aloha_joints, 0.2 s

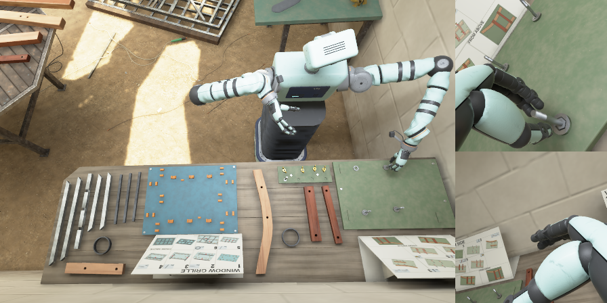R joints 75 90 -7 140 -114 72 -71, 376 -116 1271, 23 91 -35, 97 -25 -1, 81, tips 13 -10 103, 18 89 104, 3 90 105. L joints 48 114 -58 121 94 -33 32, 439 416 919, -2 1 -100, -98 20 2, 17, tips 13 -24 105, 20 -54 106, 6 -54 105. Torso joints 200. Base. Camera 830 -328 2136, -36 -5 -93, -1 100 -5
[0.843, 1.996, -1.005, 2.117, 1.644, -0.584, 0.556, 0.21, 0.013, -0.024, 0.105, 0.020, -0.054, 0.106, 0.006, -0.054, 0.105, 1.311, 1.564, -0.123, 2.452, -1.990, 1.258, -1.236, 1.00, 0.013, -0.010, 0.103, 0.018, 0.089, 0.104, 0.003, 0.090, 0.105, 0.200, 0.000, 0.000, 0.000]

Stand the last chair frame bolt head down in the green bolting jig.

[0.877, 1.995, -0.951, 2.158, 1.657, -0.677, 0.646, 0.22, 0.012, -0.024, 0.105, 0.020, -0.054, 0.106, 0.006, -0.054, 0.105, 1.309, 1.564, -0.121, 2.452, -1.990, 1.257, -1.236, 1.00, 0.013, -0.010, 0.103, 0.018, 0.089, 0.104, 0.003, 0.090, 0.105, 0.200, 0.000, 0.000, 0.000]
